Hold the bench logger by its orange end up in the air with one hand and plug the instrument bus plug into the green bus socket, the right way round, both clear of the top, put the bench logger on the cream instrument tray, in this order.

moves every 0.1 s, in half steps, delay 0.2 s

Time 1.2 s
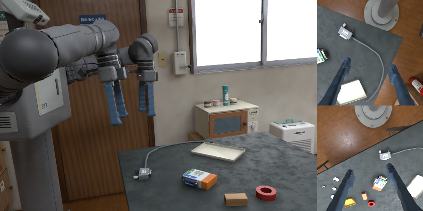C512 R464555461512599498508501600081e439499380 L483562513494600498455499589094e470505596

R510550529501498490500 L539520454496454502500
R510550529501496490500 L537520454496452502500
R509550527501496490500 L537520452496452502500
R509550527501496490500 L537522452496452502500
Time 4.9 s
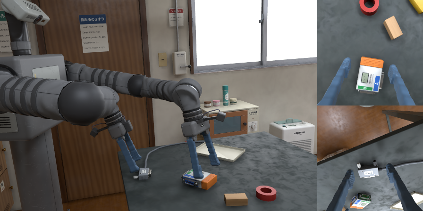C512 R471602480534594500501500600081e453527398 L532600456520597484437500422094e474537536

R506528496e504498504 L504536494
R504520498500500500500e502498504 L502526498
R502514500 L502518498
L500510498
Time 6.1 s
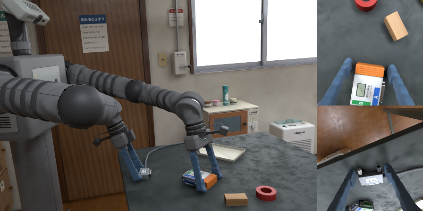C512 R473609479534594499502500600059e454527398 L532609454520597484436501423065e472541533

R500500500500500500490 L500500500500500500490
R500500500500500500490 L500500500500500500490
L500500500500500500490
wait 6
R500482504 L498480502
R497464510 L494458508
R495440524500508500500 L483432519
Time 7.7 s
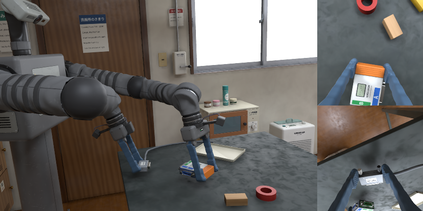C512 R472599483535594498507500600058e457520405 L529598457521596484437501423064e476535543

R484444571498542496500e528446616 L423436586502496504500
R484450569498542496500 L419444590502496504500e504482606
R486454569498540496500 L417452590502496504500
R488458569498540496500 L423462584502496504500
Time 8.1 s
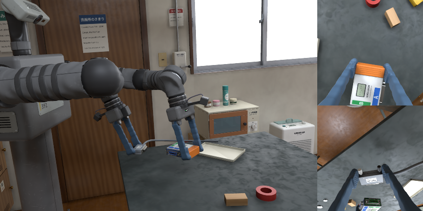C512 R469588495536593488530500595058e462511425 L517585470521596484438501421064e478531562

R490460570498540494500 L434470575502496504500
R497462562498534496500 L449480557
R503468550500528496500 L462486542
R512476531 L479492523
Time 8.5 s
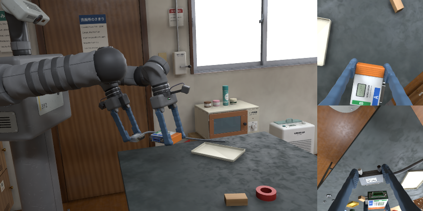C512 R467581507534592479552501585058e463506443 L505579484521597484440500420064e476529576

R517488511500508498500 L489496511
R514494501
hold
hold
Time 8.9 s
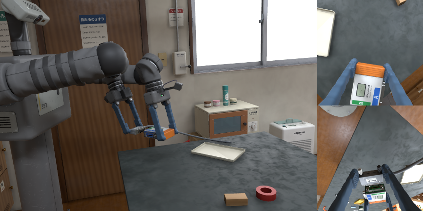C512 R468577512533591475560500580058e462504447 L501578488520597485440500420064e476528579

hold
hold
R504500496
R508498494
R510498493
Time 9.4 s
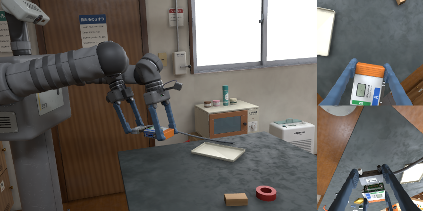C512 R469577512533591475560500580058e462504447 L501578488520597485440500420064e476528579

R512498493
R510500493500502500500
R510500493
R508500492
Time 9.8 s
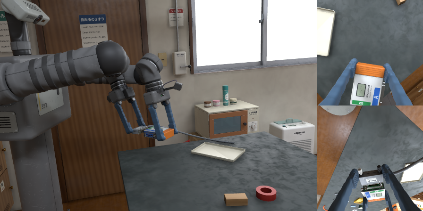C512 R471577510533591475560501580058e463504445 L501578488520597485440500420064e476528579

R508498494
R508498494e503508490
R508498494e503508490
R508500492e501506490
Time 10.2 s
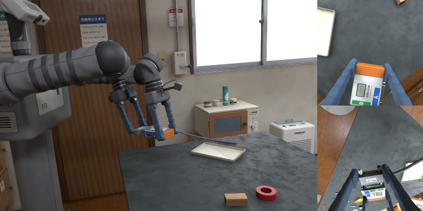C512 R473576509532591475561501579058e463504444 L501578488520597485440500420064e476528579

R511500491500500500500
R513502491
R515502489
hold
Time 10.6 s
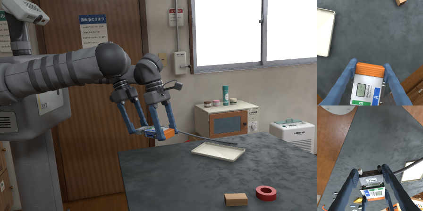C512 R474576509532591475560501580058e463505443 L502578488521597485440500420064e476528579

R511502491 L494500504
L492500504502500504500
hold
L492500506
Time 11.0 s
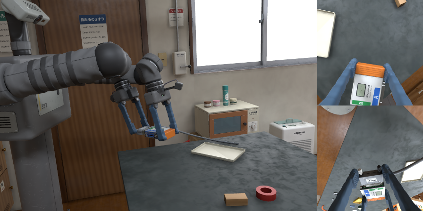C512 R474577508532592475560501580058e463505442 L502578487521596484441500420064e476529579

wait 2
R511502491
R515502489
R519504485
R521504483
R521504483
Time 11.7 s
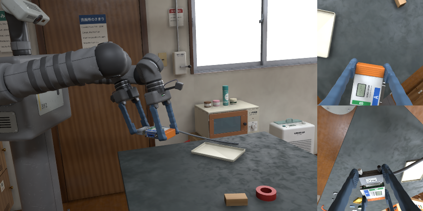C512 R475576508532592475560501580058e463505441 L502578487521596484441500419064e476529579

R523504481
R521504483
R521504483
hold
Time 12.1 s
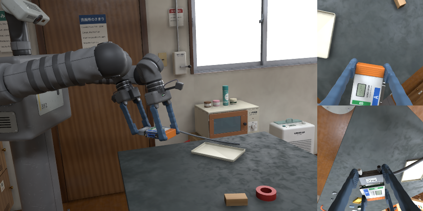C512 R476577507531592476560501580058e463505440 L503578487522596483441500419064e476529579

hold
hold
R508502492
R498502500
R492500506
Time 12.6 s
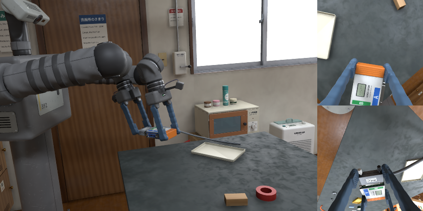C512 R477577506531592476559501580058e463505440 L503577487522596483441500419064e476529579

R488500507
R487500509
R490500507
R492500508
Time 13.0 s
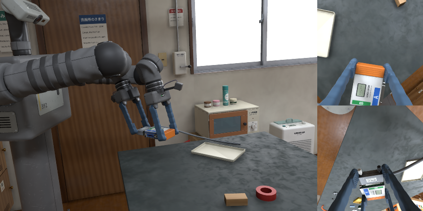C512 R475576508532591475560501580058e463504442 L501578488520597484440500420064e476529580

hold
R494500504
hold
hold
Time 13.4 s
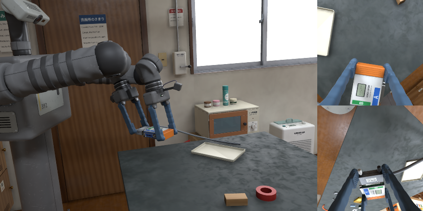C512 R474577508532591475560501580058e463504443 L500578488520597485440499420064e476529580

R500500500500500500522
R502500498
R502500498
R502500498
hold
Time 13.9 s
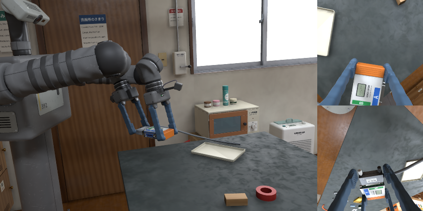C512 R474577508532591475560501580080e463504443 L501578488520597485441499420064e476529580

hold
R490486505
R475470509
R460446502e494470502
R449432485500500500540 L502498502
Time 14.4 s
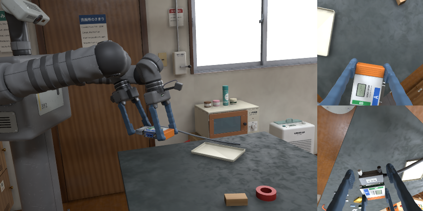C512 R474575508532591475560501580080e462502443 L501578488520597485440499420064e476529579

R448424455500500500540 L520502507502498500500
R450426431500500502540 L541508514
R459434408500500502540 L569514526
R464442396498502502528e477462399 L592520533502496500500
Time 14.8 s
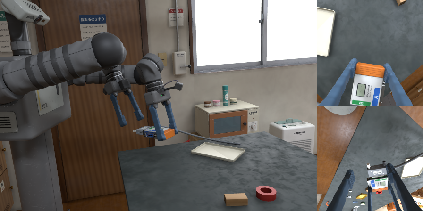C512 R465564505533591475560500580086e461495438 L503578489520597485441500419064e476529580

R470452386e472470390 L610522542
R476458385e466476386 L622526545500496500500
R482466391 L626530547500496498500
R487472405 L628534547500494498500
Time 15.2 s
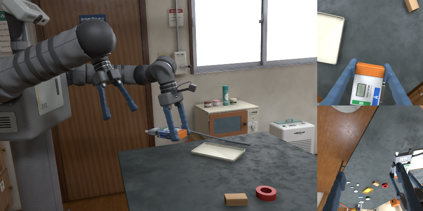C512 R460554487533591476560500580124e456489419 L519582494520597486442500418064e475530581

R490480425 L628536547
R493488446 L628538547502496498500
R498494470 L626544547502496498500
R499498486500500500500 L622548545
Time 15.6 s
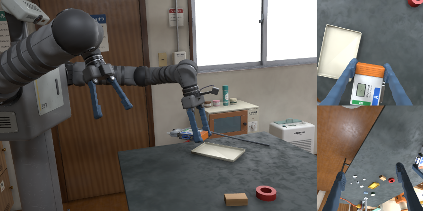C512 R457550471532591475560500580124e450486405 L540588503520597486444499417064e476531576

L608552540500496498500
L588550533
L561546523
L537540514
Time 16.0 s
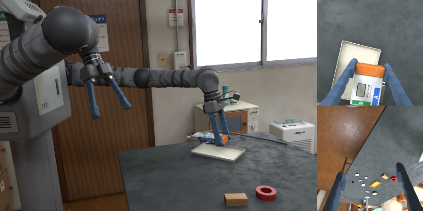C512 R457549469532591475560500580124e449486403 L560596510520597486446499416064e478533563

L516526505
hold
hold
hold
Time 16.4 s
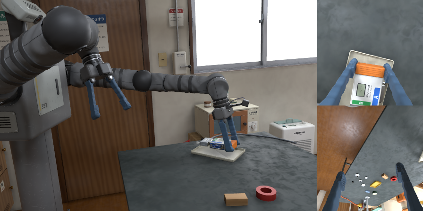C512 R457549469532591475561500580124e450486403 L567603513521597486446500416064e477534557

L500510500
L500520500
L498526500500498500500
L498522500
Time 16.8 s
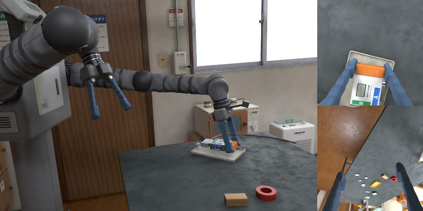C512 R457549469532591475560500580124e449486403 L567604513521597486446500416064e477535556

L500516500
L500512500
hold
L498502500
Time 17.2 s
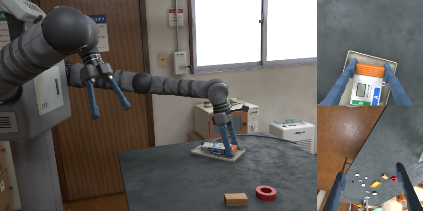C512 R457549469532591475560500580124e449486403 L567608513522597486447500415064e477537556

hold
L498500500498500500500
hold
hold
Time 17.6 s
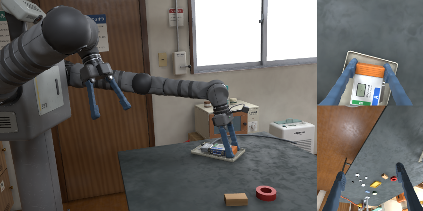C512 R457549469532591475560500580124e449486403 L567608513522597487447500415064e477537556

hold
L500502500498500500512
hold
hold
hold
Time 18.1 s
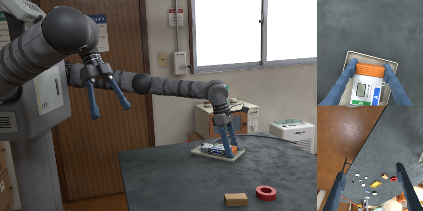C512 R457549469532591475560500580124e449486403 L567608513522597486447500415064e477537556

hold
hold
hold
hold
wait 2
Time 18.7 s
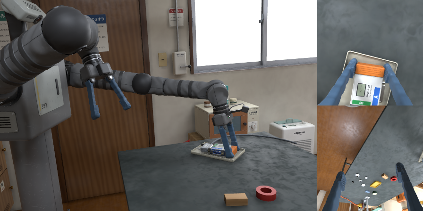C512 R457549469532591475560500580124e449486403 L567608513521597486447499415076e477537556

L500492500
L500476502
L498452508
L495430514
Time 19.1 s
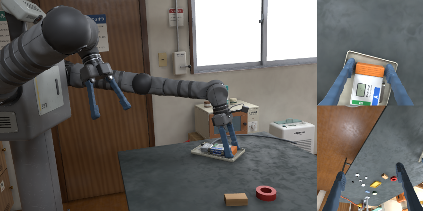C512 R457549469532591475560500580124e449486403 L567607513522596485447499415076e477537557

L493414524500500500540e505466548
L490404536500500502540
L487404547500500502540
L485404557500500502540
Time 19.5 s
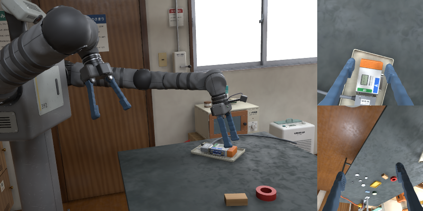C512 R457549469532591475560500580124e449486403 L565594516522596485447499415076e478531566

L485416561500500500540
L485428559500500500537
L487446551
L490462542500500502500
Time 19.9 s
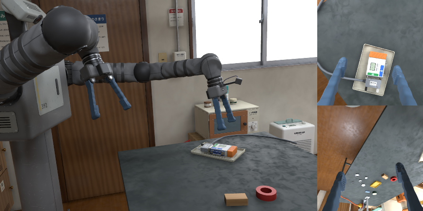C512 R457549469532591475560500580124e449486403 L563579526523596485447500415119e477524578

L494476528
hold
hold
L500500502
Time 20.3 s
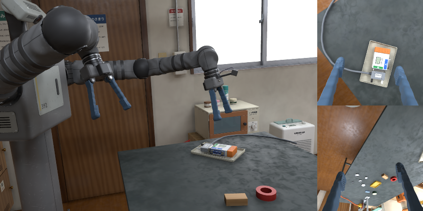C512 R457549469532591475560500580124e450486403 L562573532522596485447499415124e476521583

hold
hold
hold
hold
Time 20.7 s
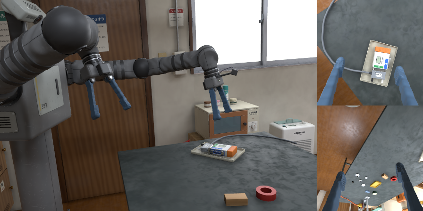C512 R457549469532591475561500580124e449486403 L562573532522597485447499415124e476521583

hold
hold
hold
hold
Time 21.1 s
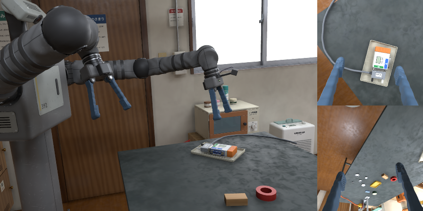C512 R457549469532591475560500580124e449486403 L562573532522597485447499415124e476521583

done
